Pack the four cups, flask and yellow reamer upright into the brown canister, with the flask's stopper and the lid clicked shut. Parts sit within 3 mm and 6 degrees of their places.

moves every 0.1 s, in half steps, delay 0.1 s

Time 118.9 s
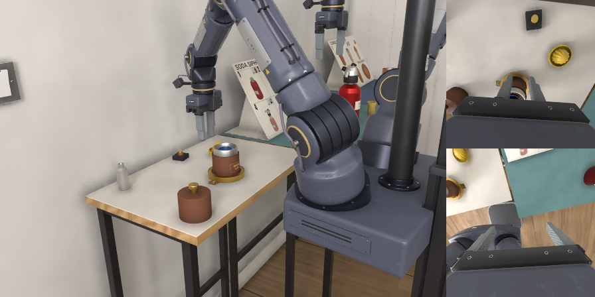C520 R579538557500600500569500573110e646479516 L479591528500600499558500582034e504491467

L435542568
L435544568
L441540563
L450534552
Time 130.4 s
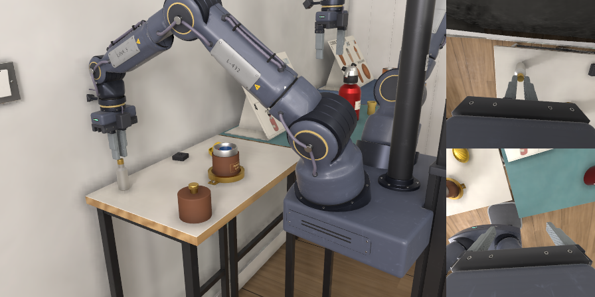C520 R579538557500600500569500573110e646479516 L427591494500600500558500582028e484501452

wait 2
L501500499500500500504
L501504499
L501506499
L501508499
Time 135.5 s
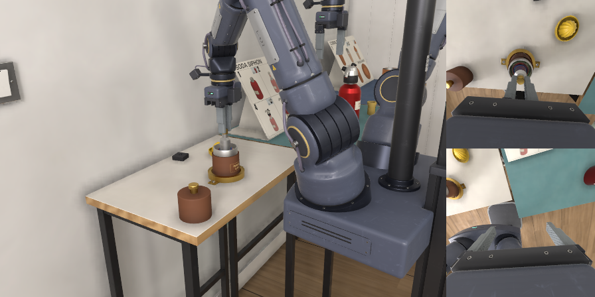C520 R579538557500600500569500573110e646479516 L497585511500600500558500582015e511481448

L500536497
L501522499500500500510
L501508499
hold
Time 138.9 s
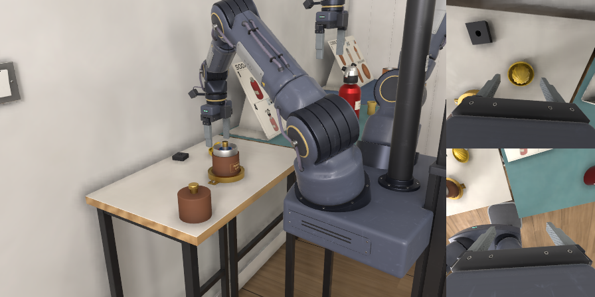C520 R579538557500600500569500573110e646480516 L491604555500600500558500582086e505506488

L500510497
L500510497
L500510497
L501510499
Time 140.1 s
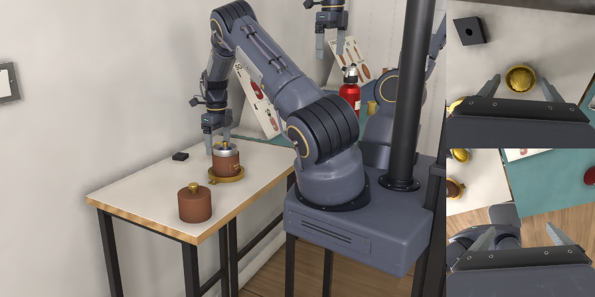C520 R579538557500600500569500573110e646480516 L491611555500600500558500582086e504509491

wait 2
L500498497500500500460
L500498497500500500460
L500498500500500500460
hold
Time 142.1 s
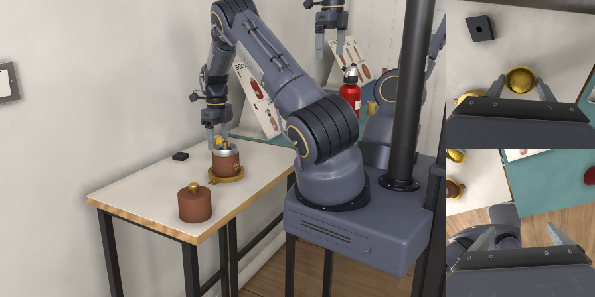C520 R579538557500600500569500573110e646480516 L491602549500600500558500582065e505502484

L508430420
L510436415
L510438410e504446410
L510444407
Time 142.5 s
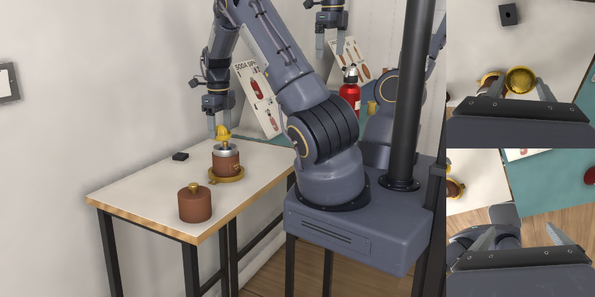C520 R579538557500600500569500573110e646479516 L494589532500600500558500582065e507489467

L510448407
L511464414
L510482424
L506502446
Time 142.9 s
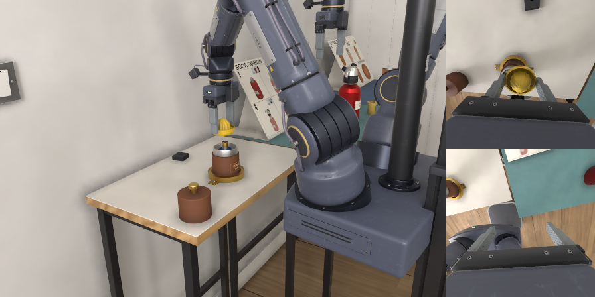C520 R579538557500600500569500573110e646479516 L496581514500600500558500582065e511481449

L505516470
L502518487
L501512496
hold
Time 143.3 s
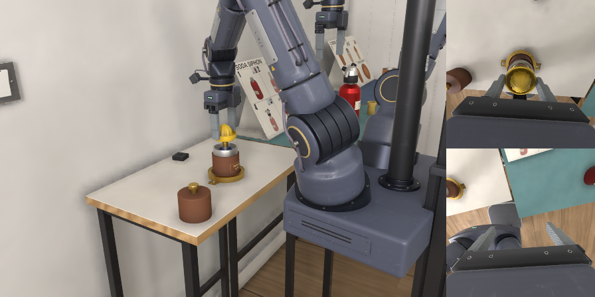C520 R579538557500600500569500573110e646479517 L496584511500600500558500582065e511481448

hold
hold
L503502497
L503508497
L503522497
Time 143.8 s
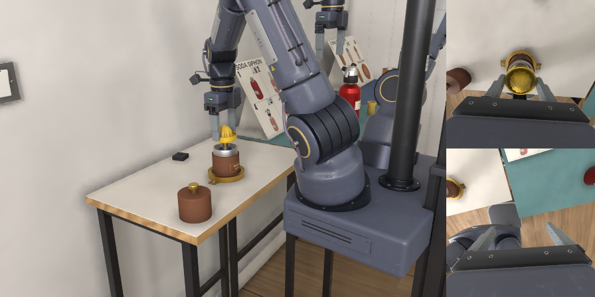C520 R579538557500600500569500573110e646479516 L496585511500600500558500582065e510481448

L501532499
L500530497
L500520497501500499513
hold
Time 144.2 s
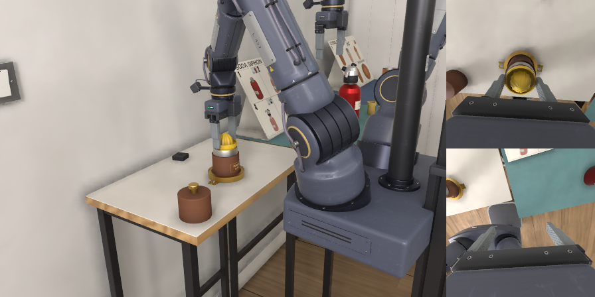C520 R579538557500600500569500573110e646479516 L496591511500600500558500582065e509483451

hold
hold
hold
hold
L501482499
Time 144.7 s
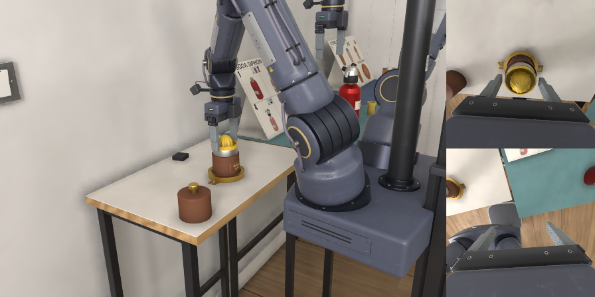C520 R579538557500600500569500573110e646479516 L496591511501600500558500582078e509483451

L501462499
L500438494
L495428483500500500464
L485448453
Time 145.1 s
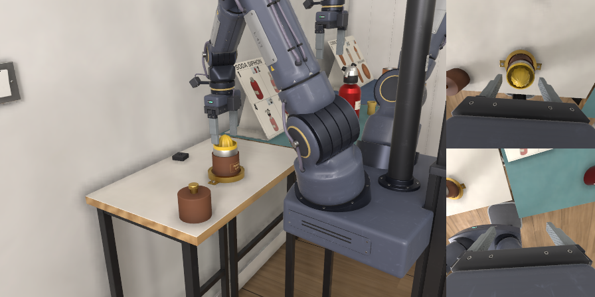C520 R579538557500600500569500573110e646479516 L496582510500600500558500582078e512480444

L476478423
L468506400
L466522396
L465530395
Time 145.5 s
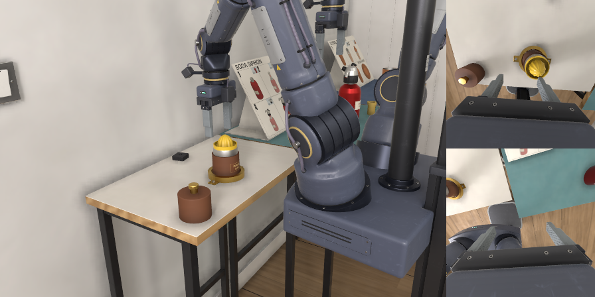C520 R579538557500600500569500573110e646479516 L491579494501600500558499582058e515478430

L466530393499500501500
L466528396
L468530395
L468528400
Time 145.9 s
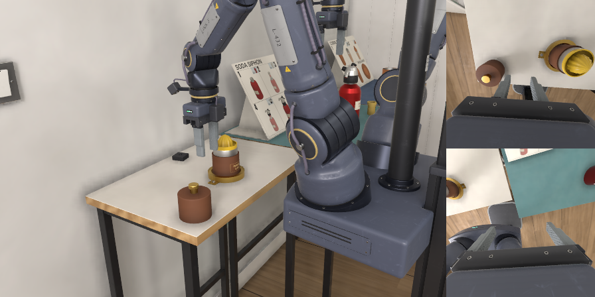C520 R579538557500600500569500573110e646479516 L484585472500600500558500582042e518478420

L472526410
L478522435
L487520455
L493512479
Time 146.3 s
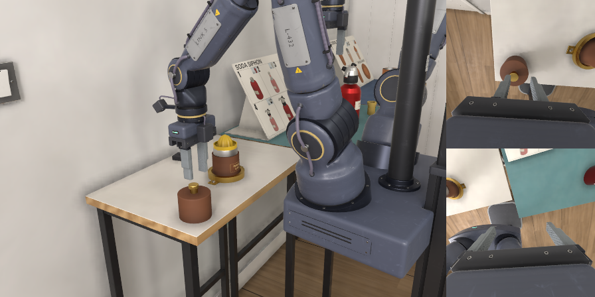C520 R579538557500600500569500573110e646479516 L479591456500600500558500582042e520478417

L496508490
L500504497
L501502499
hold
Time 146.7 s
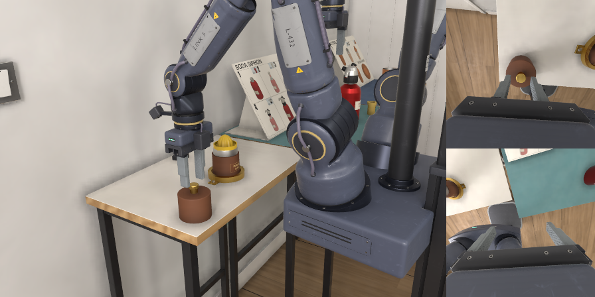C520 R579538557500600500569500573110e646479516 L478593454500600500558500582042e519478418

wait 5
L503500500
L501504501
L501508501
L501510499
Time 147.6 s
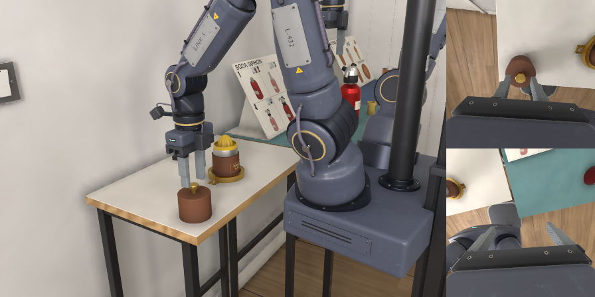C520 R579538557500600500569500573110e646479516 L478593454500600500558500582042e518478419

L501510499
L501510499
L501510499
L501512499
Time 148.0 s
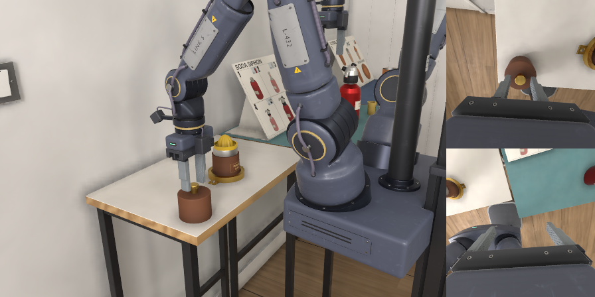C520 R579538557500600500569500573110e646479516 L478596454500600500558500582042e517479420

L500512500
L500510500
L500508500
hold
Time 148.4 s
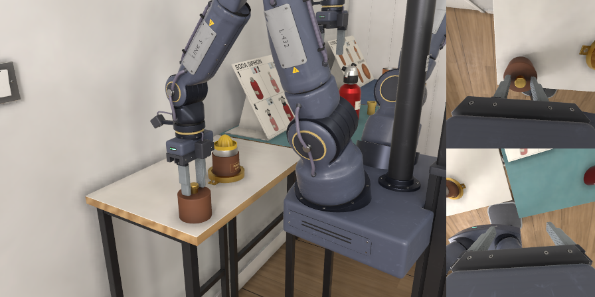C520 R579538557500600500569500573110e646479516 L478598454500600500558500582042e515479422

hold
hold
L501498499500500500460
L501498499500500500460
L501498499500500500460
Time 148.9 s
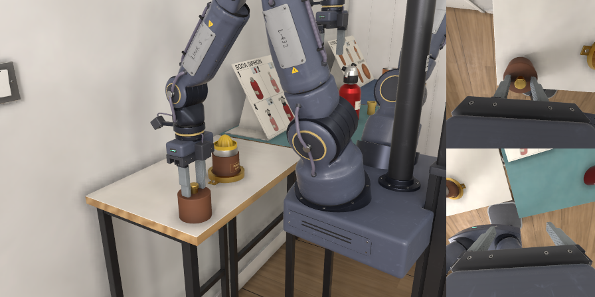C520 R579538557500600500569500573110e646479516 L478598454500600500558500582042e515479422

L501500499500500500463
hold
hold
hold
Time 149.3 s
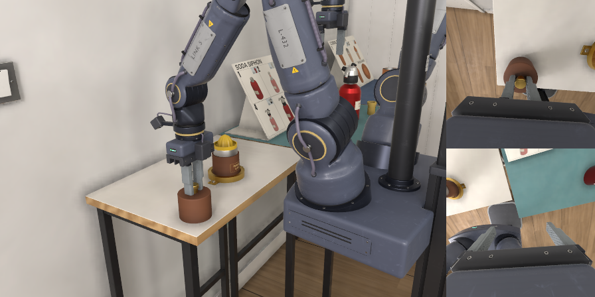C520 R579538557500600500569500573110e646479516 L478598454500600500558500582022e515479422

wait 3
L504484507
L508468520
L518448547
L526438570
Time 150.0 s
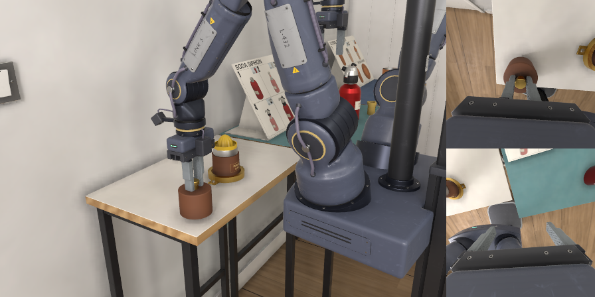C520 R579538557500600500569500573110e646479516 L479594457500600499558500582022e518478420

L530430585
L530430588
L533430591
L533432588
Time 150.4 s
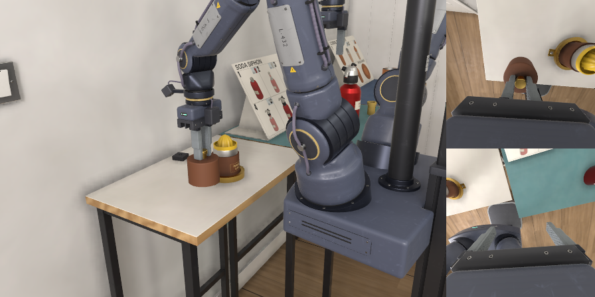C520 R579538557500600500569500573110e646479516 L485580475500600499558501582022e519478421

L533432588
L533430591
L534436592
L533450591
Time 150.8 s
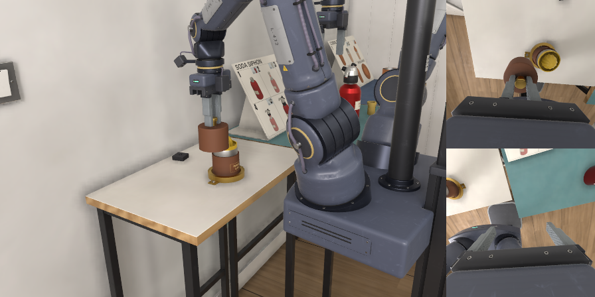C520 R579538557500600500569500573110e646479516 L491566494500600499558500582022e517477428

L531478584
L524510568
L514532537
L505538514
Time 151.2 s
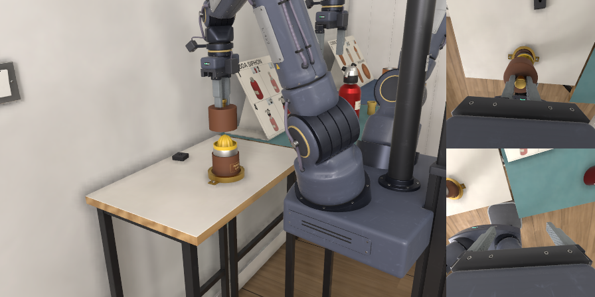C520 R579538557500600500569500573110e646479516 L497563510500600499558501582022e514479440

L503528500
L500516497
hold
hold
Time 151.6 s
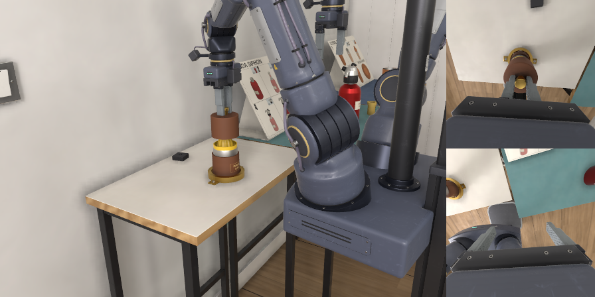C520 R579538557500600500569500573110e646479516 L497569511500600500558500582022e513479441

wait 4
L501498496
hold
hold
hold
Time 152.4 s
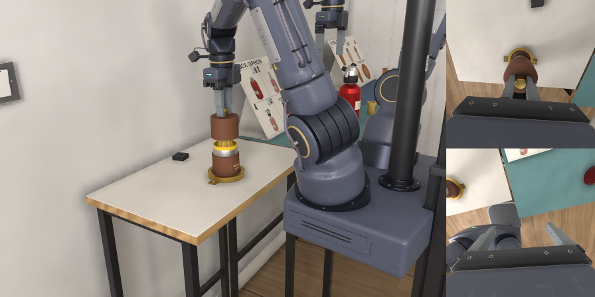C520 R579538557500600500569500573110e646479516 L497569511500600500558500582022e513479441

L500500497
L500504497
L500516497
L501526499
L501528499
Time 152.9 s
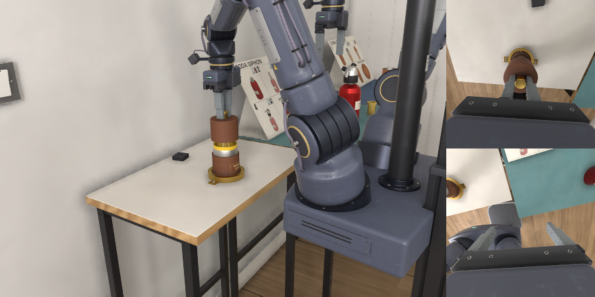C520 R579538557500600500569500573110e646479516 L497572511500600500558500582022e513479442

L503524497
L503524497
L503524497
L501522499
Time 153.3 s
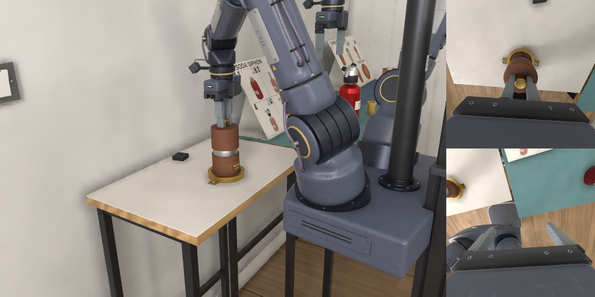C520 R579538557500600500569500573110e646479516 L497578511500600499558500582022e512480444

L500520497501500501500
L500516497
L500512497
L501512499
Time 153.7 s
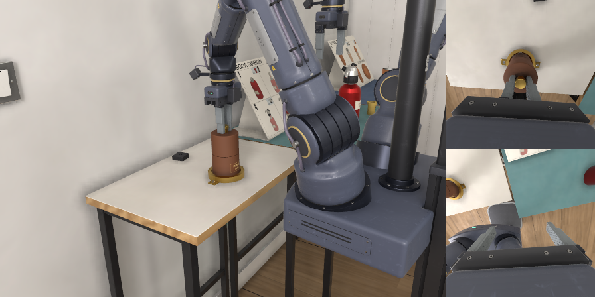C520 R579538557500600500569500573110e646479516 L497581511500600500558500582022e511480446

L501514499
L500514497
hold
L500508497
L500502497
L501498499
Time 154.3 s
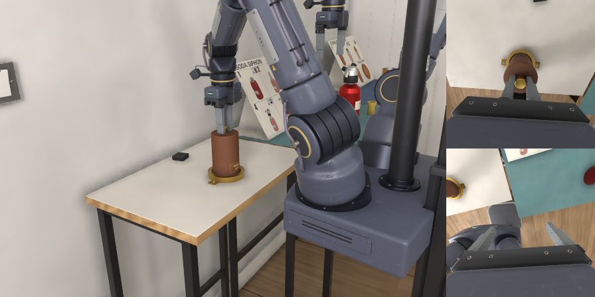C520 R579538557500600500569500573110e646479516 L497581511500600500558500582022e511481446

L501496499
hold
hold
L501498499500500500515
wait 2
L500496497
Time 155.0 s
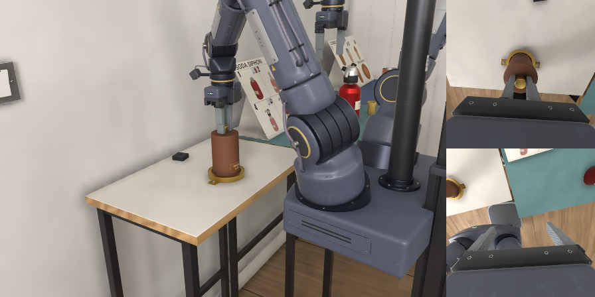C520 R579538557500600500569500573110e646479516 L497581511500600500558500582022e511481446

L500480497
L500462494
L492444477
L481436454
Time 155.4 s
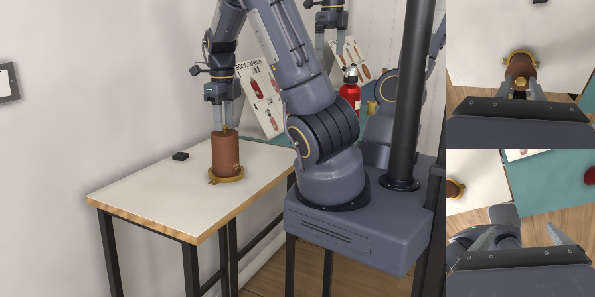C520 R579538557500600500569500573110e646479516 L496576510500600500558500582037e513479441

L467446429
L459466412
L462482420
L471490439
